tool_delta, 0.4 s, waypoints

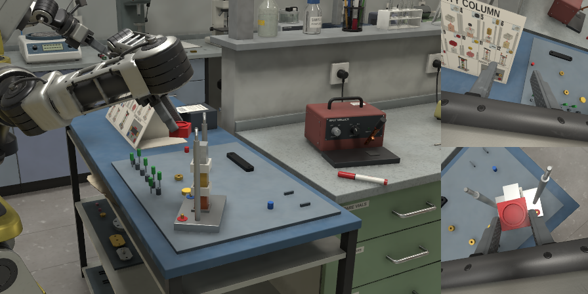R -106 356 1136, 53 85 -6, -12 0 -99, 44. L -359 264 1582, 68 62 40, 51 0 -86, 54. Base. Camera 607, 0 34 94, 100 0 0

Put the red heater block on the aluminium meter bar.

R511500510500500500494 L500500500
